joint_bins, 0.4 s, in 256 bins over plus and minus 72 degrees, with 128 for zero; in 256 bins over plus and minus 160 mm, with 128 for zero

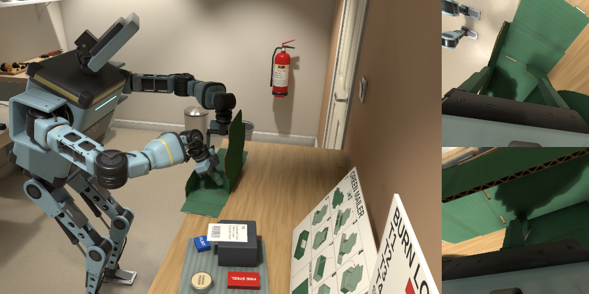R joints 101 25 -80 86 52 -73 69, 650 -95 877, 49 9 -86, 7 99 15, 0. L joints 115 17 -87 63 93 -88 -35, 617 98 919, -4 -10 -99, 99 15 -5, 104. Torso joints 402. Base. Camera 892 -1217 1605, -19 87 -45, 98 21 0

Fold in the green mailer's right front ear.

135 141 136 146 155 109 126 0 128 128 128 128 128 128 128 238 128 128 128 128
